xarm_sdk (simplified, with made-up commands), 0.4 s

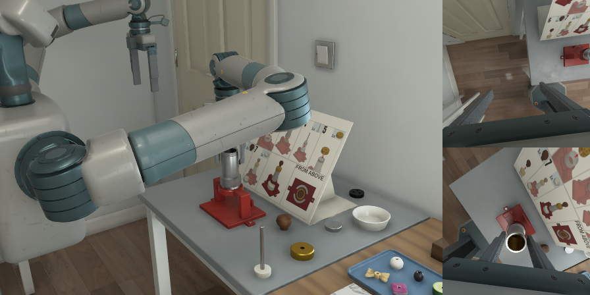R 574 19 169, 0 0 -100, 77 -64 0, 58. L 517 425 320, 0 0 -100, 0 -100 0, 128. Base. Camera -90 -999 651, 50 80 -35, 84 -54 -4
right.set_servo_cartesian([573.6, 19.0, 169.2, 179.9, -0.1, 50.3])
right.set_gripper_position(387)
left.set_servo_cartesian([517.0, 425.1, 320.5, 179.9, 0.1, 0.1])
left.set_gripper_position(850)
base.move(0.0, 0.0, 0.0)

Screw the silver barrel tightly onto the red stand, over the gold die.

right.set_servo_cartesian([574.0, 19.3, 169.3, 179.9, 0.0, 47.0])
right.set_gripper_position(241)
left.set_servo_cartesian([517.0, 425.1, 320.4, 179.9, 0.2, 0.1])
